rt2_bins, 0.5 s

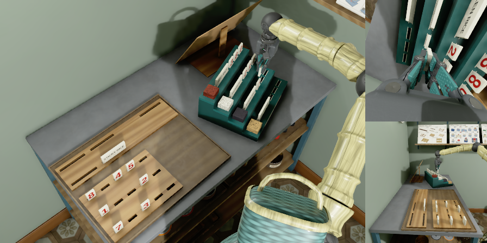R 795 -623 158, 0 0 -100, 87 49 0, 8. Base. Camera -47 294 1337, 52 -31 -80, -52 -85 0

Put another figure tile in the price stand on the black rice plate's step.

0 132 112 99 129 128 128 255 128 128 128
